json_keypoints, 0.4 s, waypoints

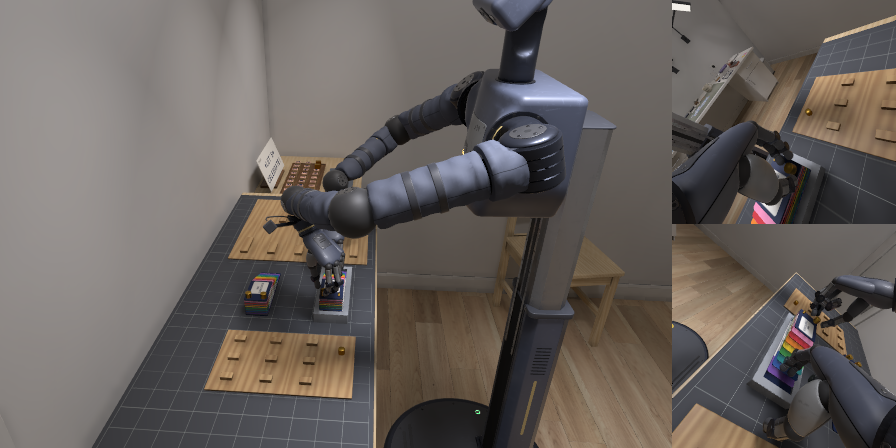R 425 -122 54, 1 2 -100, 4 100 2, 68, tips 15 5 124, 24 88 126, 6 88 125, -10 41 66, -22 39 59. L 453 70 98, 0 0 -100, 75 -66 0, 21, tips 15 -29 124, 24 -65 125, 6 -65 126, -10 -40 66, -21 -39 59. Base. Camera 390 1066 802, 3 -88 -47, -100 -3 0
{"right": {"points": [423.7, -124.1, 173.5, 422.7, -166.1, 52.8, 426.6, -78.0, 54.3], "thumb": [15.0, 5.2, 124.2], "index": [23.8, 88.3, 125.5], "middle": [6.4, 88.4, 125.2], "ring": [-10.0, 40.5, 65.7], "little": [-21.6, 39.2, 59.3]}, "left": {"points": [452.3, 69.8, 217.6, 467.9, 56.8, 97.7, 437.4, 83.4, 97.6], "thumb": [14.7, -29.3, 124.4], "index": [24.1, -64.6, 125.4], "middle": [6.3, -65.0, 125.7], "ring": [-10.0, -40.1, 65.9], "little": [-21.5, -39.4, 59.3]}, "base": [0.0, 0.0, 0.000]}

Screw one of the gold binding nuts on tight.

{"right": {"points": [423.8, -123.5, 168.1, 421.7, -167.9, 48.1, 425.6, -79.2, 48.0], "thumb": [15.2, 5.2, 124.3], "index": [23.8, 88.1, 125.7], "middle": [6.4, 90.7, 126.5], "ring": [-10.0, 40.6, 65.8], "little": [-21.2, 39.7, 58.9]}, "left": {"points": [452.7, 71.6, 216.9, 473.2, 73.2, 96.9, 432.9, 69.9, 96.8], "thumb": [14.8, -29.2, 124.4], "index": [24.1, -64.2, 125.3], "middle": [6.3, -65.2, 125.5], "ring": [-10.1, -40.1, 65.7], "little": [-21.2, -39.4, 59.5]}}
